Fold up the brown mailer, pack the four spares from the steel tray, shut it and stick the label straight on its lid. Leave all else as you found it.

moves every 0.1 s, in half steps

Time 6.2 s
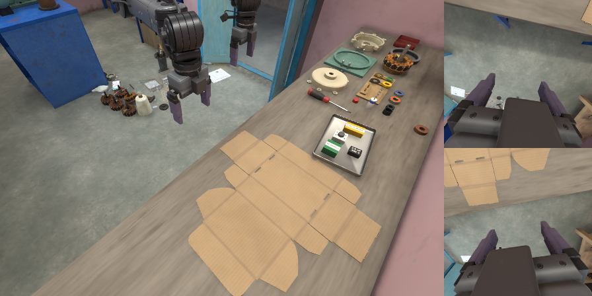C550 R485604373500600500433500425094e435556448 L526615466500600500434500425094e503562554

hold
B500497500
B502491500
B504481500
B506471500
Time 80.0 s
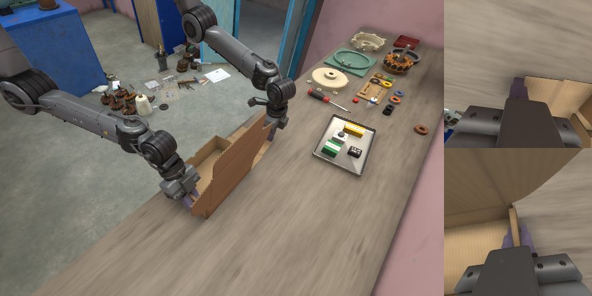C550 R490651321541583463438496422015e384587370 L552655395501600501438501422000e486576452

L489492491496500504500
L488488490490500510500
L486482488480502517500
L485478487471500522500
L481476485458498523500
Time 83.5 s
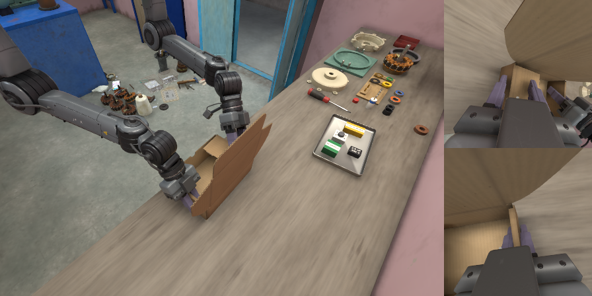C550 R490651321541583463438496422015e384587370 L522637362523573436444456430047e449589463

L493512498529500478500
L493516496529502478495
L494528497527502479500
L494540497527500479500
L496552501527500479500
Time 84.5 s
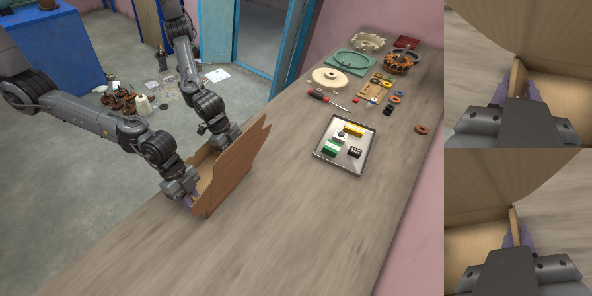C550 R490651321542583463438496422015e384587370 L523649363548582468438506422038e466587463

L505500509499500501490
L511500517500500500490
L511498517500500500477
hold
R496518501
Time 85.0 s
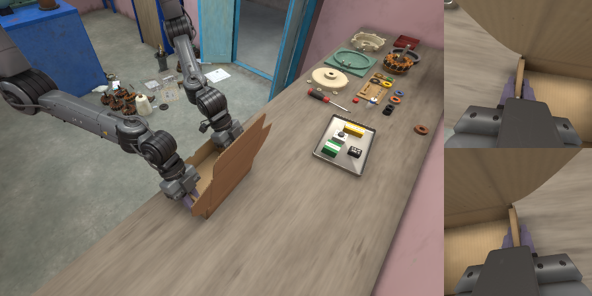C550 R490651321542583463438496421014e384587370 L524648365546582466437503422017e465588466

L503502503504498496491
L503502503503498497492
hold
hold
hold
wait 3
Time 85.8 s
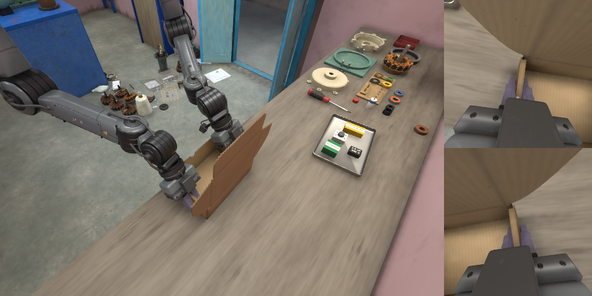C550 R490651321542583463438496421014e384587370 L524648365547582466438504422013e466588466

L501510501503500497509
L501518501
L500524500503500500509
L499530501
L499534501
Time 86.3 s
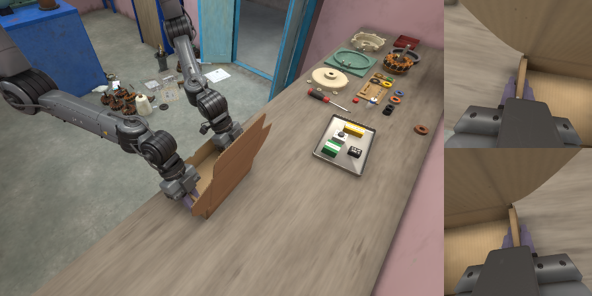C550 R490651321542583463438496421014e384586370 L524651365546583468438504422015e466587464

L499538501500500497510
L501538501500502494505
L501536501
hold
hold
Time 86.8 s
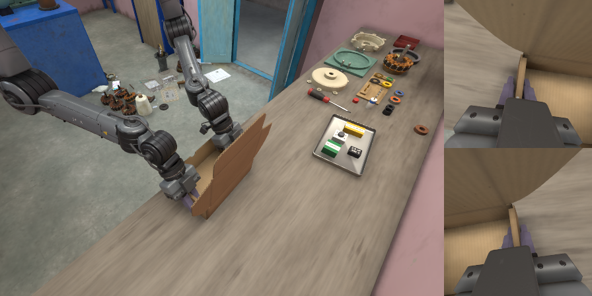C550 R490651321542583463438496421014e384586370 L524651365545584469437505423020e466587464

L503534500496498493500
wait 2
R496508501494502497510 L503522500
R497500503 L503508500496498493504
R497492503 L503496500
R498484504 L503486500
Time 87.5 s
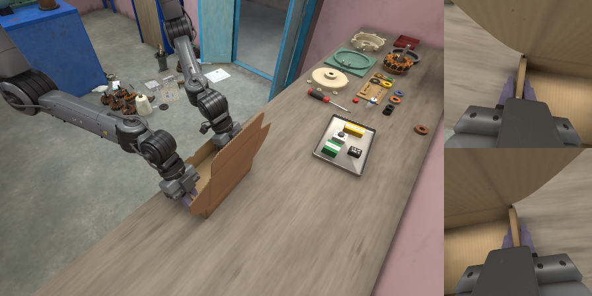C550 R490650321542583463438496422014e383587370 L524651365545583468437505423020e466588464

R501486501 L503488500497498494500
L504494499
R501500499497500500500
hold
hold
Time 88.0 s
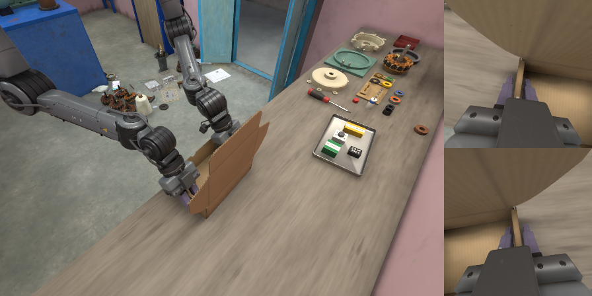C550 R490648321542582461438495422024e382587370 L524649365548582468438506422024e466587465

hold
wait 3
R502500496 L500502497
hold
L500500497
hold
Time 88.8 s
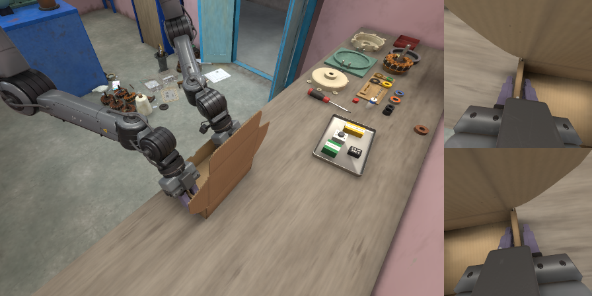C550 R490648321542582461438495422024e383587370 L524649364548582468438506422024e466587464

hold
R500472500500500500520 L500488500500500500511
R499442501500500500526 L500476500500500500520
R486426508506500503500 L500468500
R470424518510500504519 L500462500500500500526
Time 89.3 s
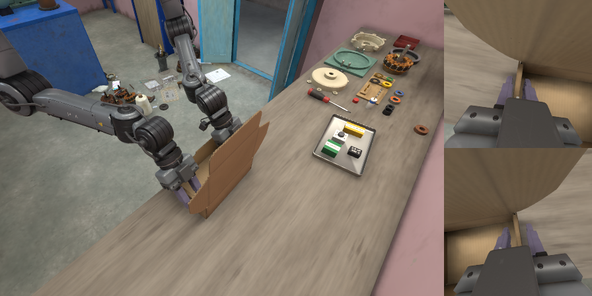C550 R489638322542583462438496422043e380587370 L524644365548582468438506422024e467587465

R449428519513498505500 L497456503
R433436514514494506491 L491454505500500503500
R421448501508490506500 L483458514501500507500
R417454488504486504495 L478462521503500511500
R413458481503486503500 L475464526503500511500
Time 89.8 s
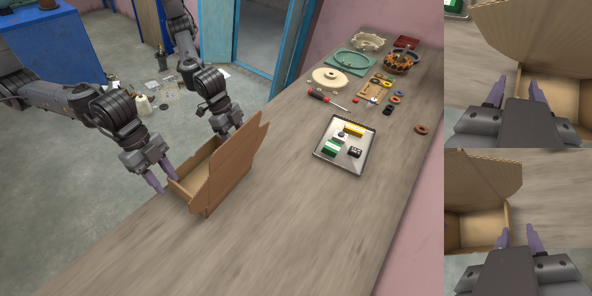C550 R471621323540587473444500417036e370590380 L521632367543584468437503422050e467588469

R418462481503486503500 L475466523501500510500
R448478489 L487480515
R483494497 L497494503500500503500
L501500499
hold
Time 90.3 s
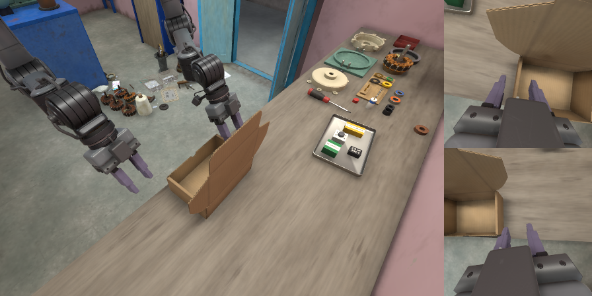C550 R459615320541588476449500414036e371591391 L518628371539587469437500422050e465588471

B500500499
B499502495
B497507486
B495512475
B493516465
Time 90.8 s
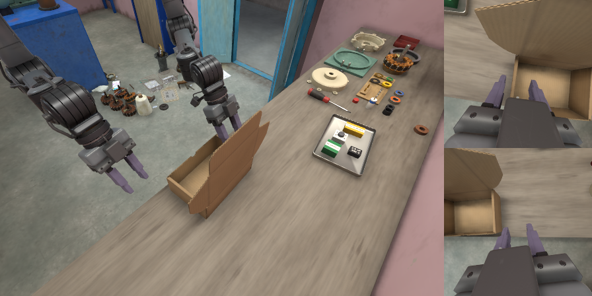C550 R455615321540588474445500416036e370591395 L516628368538587467434500425050e467588471

B491520455
B490524447
B489528440
B488531434
B487533428
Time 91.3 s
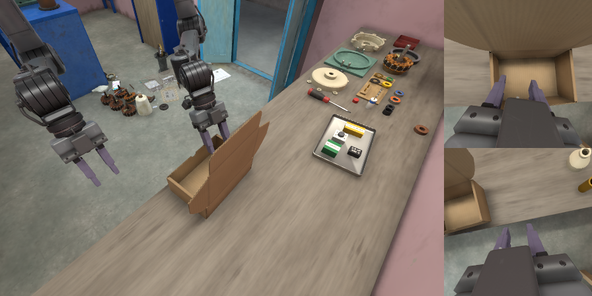C550 R435615325534588467429500430036e367591415 L504628359530587460420500440050e478588470

B486535425
B486536423
B486536422
B486536421
B486535423
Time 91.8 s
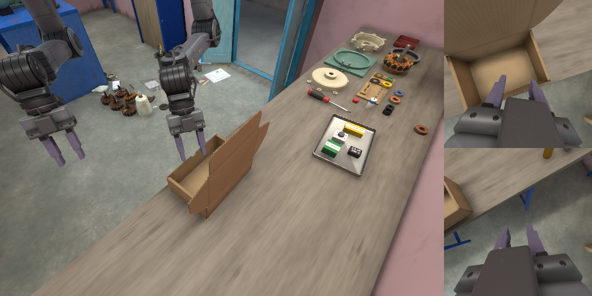C550 R408615338522588458411501453036e370591445 L484628351517587453406500466050e492588464

B487534427
B488532432
B488529437
B489525444
B491522452
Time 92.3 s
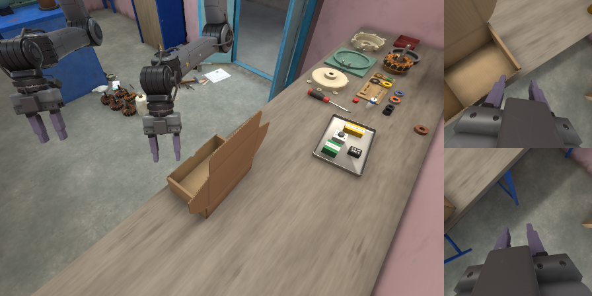C550 R390615356511588454403501477036e379591468 L466628348505587450400500491050e502588455

B493518461
B494514470
B496509480
B498504491
hold
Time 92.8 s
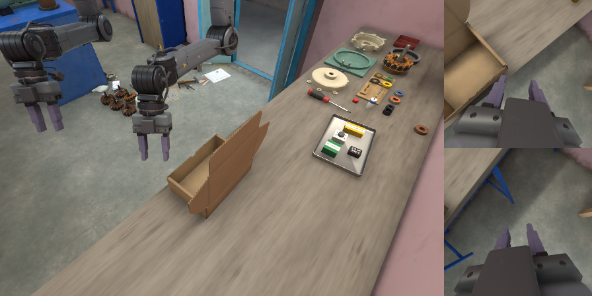C550 R383615364506588453401500487036e384591476 L459628348499587450400500501050e506588452

hold
hold
hold
L545500526501494501503
L589500553501488501505
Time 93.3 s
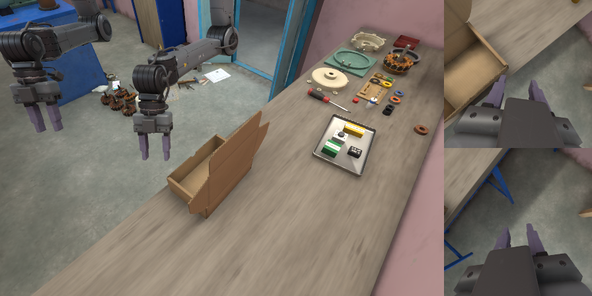C550 R383615363506588453401500487036e384591476 L462627350500587450400499499050e508589454

L610502566503486500500
L606500562503488500506
L600500559503488500500
L602500560503486500503
L605500560503486500500
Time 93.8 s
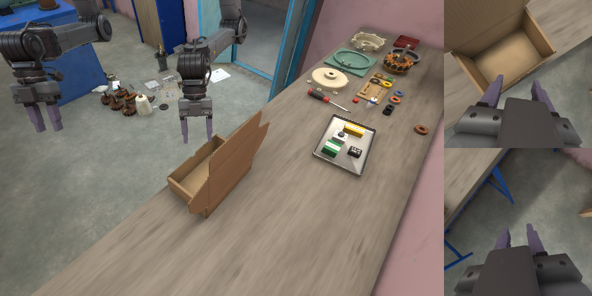C550 R383615363506588453401500487036e384591476 L491627368505588453401499487062e516589479

L605500560501486501503
L602500560501486501500
L595502556503486500500
L560502534e464494529
L522500512e515496510
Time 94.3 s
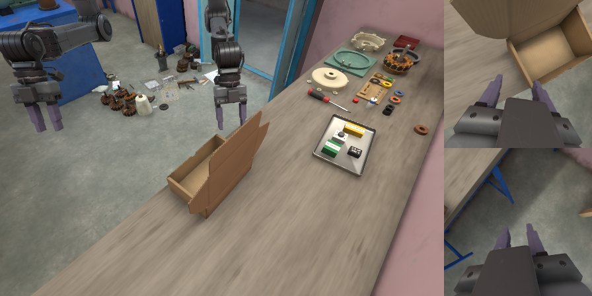C550 R383615363506588453401500487036e384591476 L515628383509589455403498476065e500587497

Le544498502
Le547496500
L501500501500500500503e537496498
L534500518501494501500e479498507
L574500540501490501500e409502506
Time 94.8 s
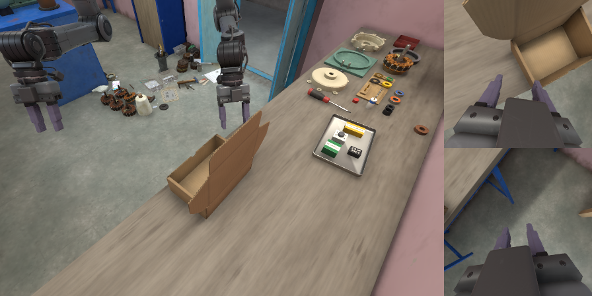C550 R384615363506588453401500487036e384591476 L520627384511589455403499474065e507587498

L561502538501492501500e422502502
L524502519e486500500
L510498502e524500502
L541498508503494500500e489504483
L584502522504486502500e438510446
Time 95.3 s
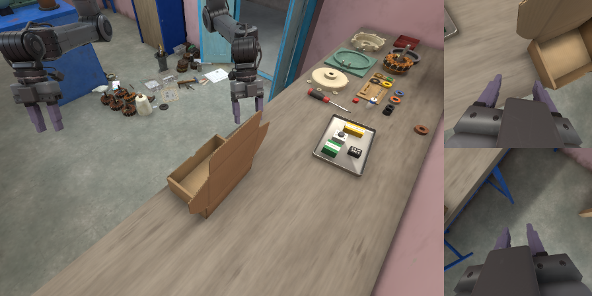C550 R384615363506588453401500487036e384591476 L532627390513589457405499469068e497587497

L606504518503480503503e437516414
L614504504504476502500e478518405
L622502489506474500500e527514413
L622502477504474502500e562510429
L621502473504474502500e582504441
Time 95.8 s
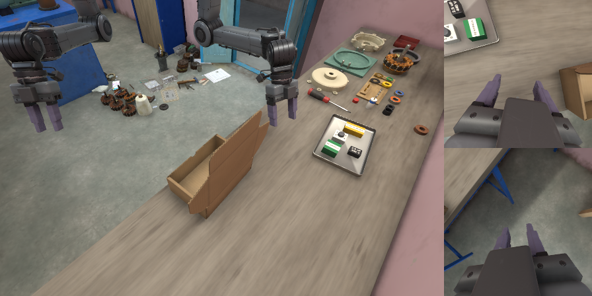C550 R383615363506588453401500487036e384591476 L562629390519591464414498449071e495591474

L619504472507472502500e592498451
L619504472507472502500e599492458
L618502470506474500500
L617506472506474500500
L610514473504474502500
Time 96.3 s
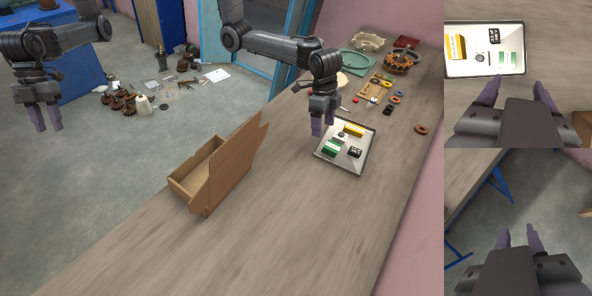C550 R383615363506588453401500487036e384591476 L595630383524594475429499429071e521588461

L580530479503482500500
L540550492501490499500
L511546500
hold
hold
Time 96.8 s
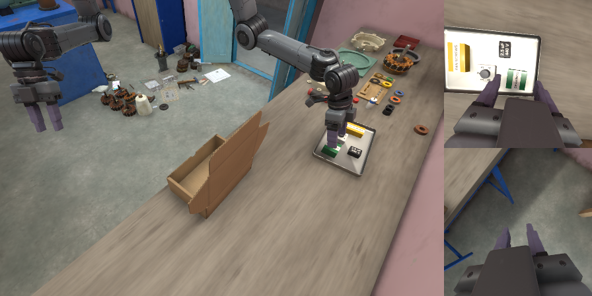C550 R383615363506588453401500487036e384591476 L606639381526594478436500423071e532584459

L499500499
hold
hold
hold
hold
L499500499
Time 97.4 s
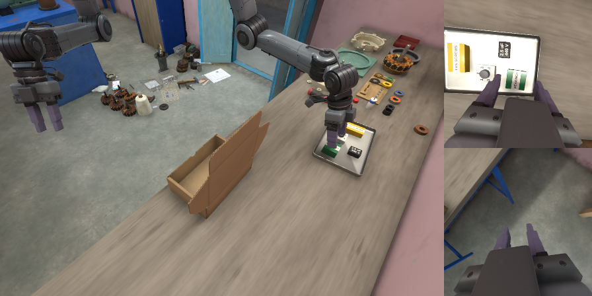C550 R383615363506588453401500487036e384591476 L606639380527594478436500423071e532584459

hold
hold
hold
L500526503500496500500
L501552504500490500497
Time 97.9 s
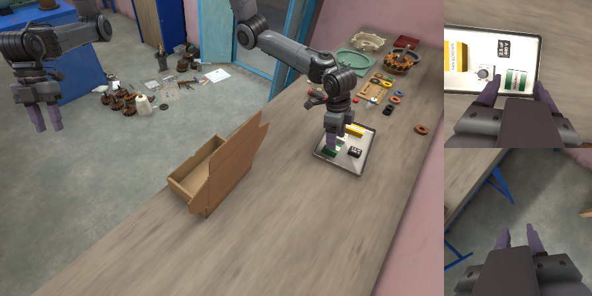C550 R384615363506588453401500487036e384591476 L606643380527594479438500422071e532584459

L501558504
L500548500
L500528500
L500508500500500500497
hold
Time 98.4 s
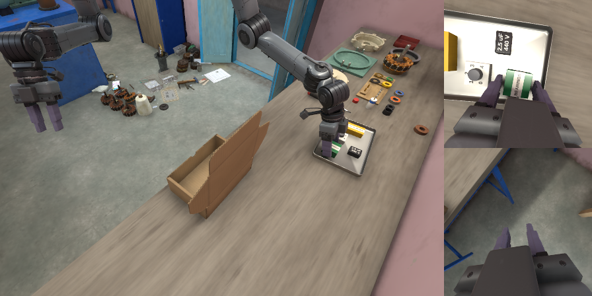C550 R383615363506588453401500487036e384591476 L606651381527594480440500420065e534583460

L500500500500500500497
L500500500
L500500500500500500497
hold
L500500500500500500497
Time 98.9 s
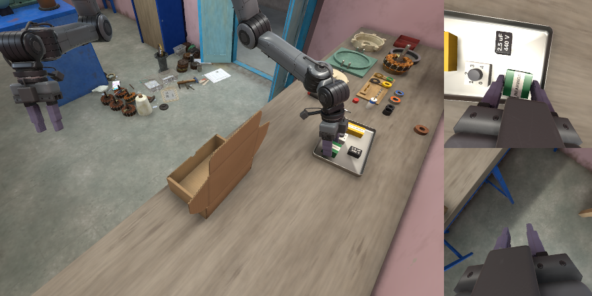C550 R383615363506588453401500487036e384591476 L606651381527594480440500420056e534583460

hold
L500500500500500500497
hold
L500500500500500500497
hold
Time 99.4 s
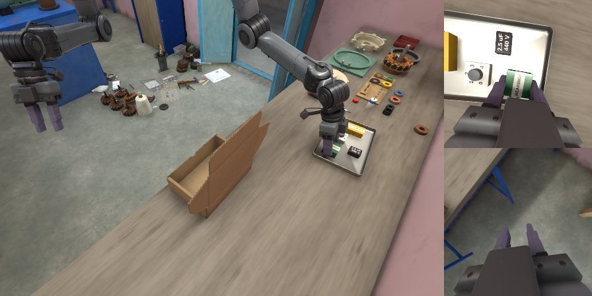C550 R383615363506588453401500487036e384591476 L606651381527594480440500420050e534583460

L500500500500500500497
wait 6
L501498499
hold
hold
hold
L500462500
L497428500
L482418504
